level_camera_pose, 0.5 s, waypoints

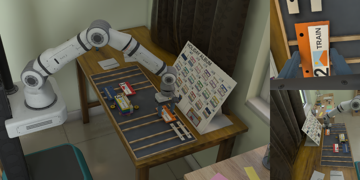R 163 1083 1250, 0 100 0, -92 0 -40, 57. Camera 1112, 0 60 80, 100 -1 0
R541771562500600500408500460057

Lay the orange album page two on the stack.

R528761566500600500408500460042
